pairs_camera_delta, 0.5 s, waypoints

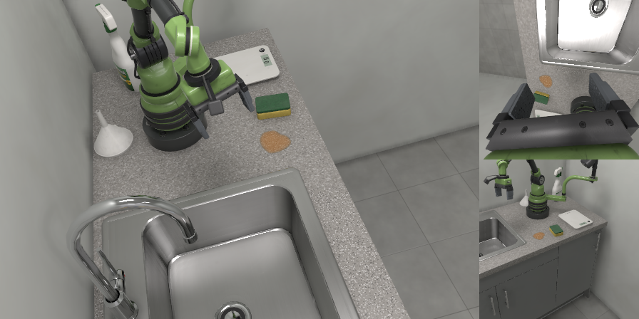R -30 -86 937, 35 67 65, -85 52 -8, 94. Camera 1828, -15 -66 -74

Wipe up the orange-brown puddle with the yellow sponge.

position x=+14 y=-7 z=+12 rotation rx=+1.5 ry=-1.2 rz=-4.3
